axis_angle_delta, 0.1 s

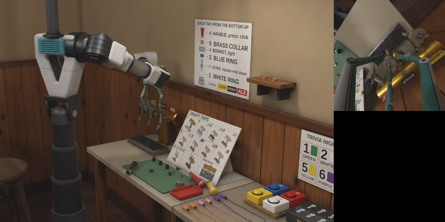R 653 -119 237, 0 0 -100, 95 -31 0, 50, tips 0 -32 199, 28 14 199, -26 16 199. Base. Camera -1595 -1310 882, 87 42 -25, 43 -90 0

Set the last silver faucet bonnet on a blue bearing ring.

position: -0.1 0.0 1.0; gripper: 5.0; thumb: 0.0 0.1 0.0; index: -0.1 0.1 0.0; middle: -0.1 0.0 0.0
base: 0.0 0.0 0.0
